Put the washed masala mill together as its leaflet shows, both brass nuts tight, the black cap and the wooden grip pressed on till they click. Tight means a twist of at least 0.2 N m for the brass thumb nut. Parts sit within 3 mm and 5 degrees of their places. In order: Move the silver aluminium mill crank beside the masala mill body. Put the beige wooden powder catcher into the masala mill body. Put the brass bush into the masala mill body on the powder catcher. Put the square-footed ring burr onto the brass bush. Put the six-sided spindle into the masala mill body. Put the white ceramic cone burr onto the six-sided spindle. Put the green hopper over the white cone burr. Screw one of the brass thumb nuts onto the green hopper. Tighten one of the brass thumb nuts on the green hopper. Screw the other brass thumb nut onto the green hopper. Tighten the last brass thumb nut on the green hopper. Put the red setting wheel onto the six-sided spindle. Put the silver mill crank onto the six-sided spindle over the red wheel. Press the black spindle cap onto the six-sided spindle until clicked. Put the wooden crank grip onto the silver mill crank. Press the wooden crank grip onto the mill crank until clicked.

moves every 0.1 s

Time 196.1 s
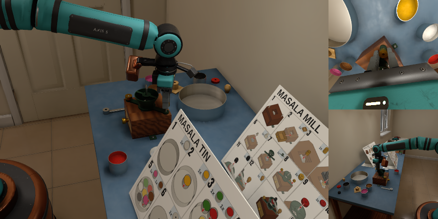C536 R500663476500600500487500401024

R499503500
R499503500
R499503501
R499503501
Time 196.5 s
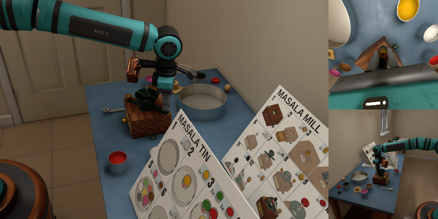C536 R500665476500600500487500401024

R499503500
R499503500
R499502500
R499502501
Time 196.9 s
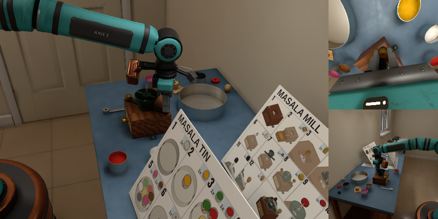C536 R500667476500600500487500401024

R499501501
hold
hold
R499500501500523500500
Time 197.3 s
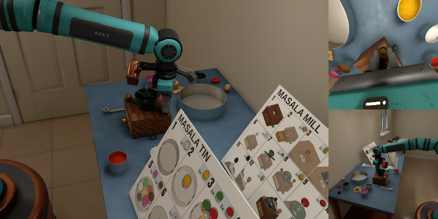C536 R500667476500600500487500401024

R499500501500546500500
R499500501500564499500
R499500501500567499500
R499500501500568499500
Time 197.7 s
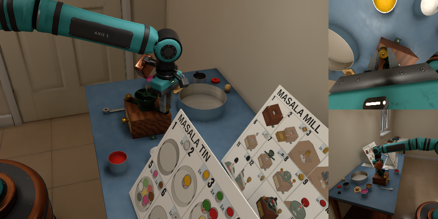C536 R500667476500600500430500428024

R499500501500568500500
R499500501500569500500
R499500501500569499500
R500500501500568499500
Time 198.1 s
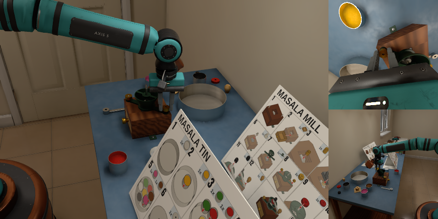C536 R500667476500600500400500504024

R500500501500568499500
R500500501500568499500
R500500501500569499500
R500500501500568499500
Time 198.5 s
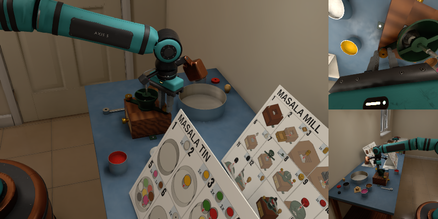C536 R499667476499600500436500577024

R500500501499568499500
R501500501499568499500
R501500501499569499500
R501500501499569499500
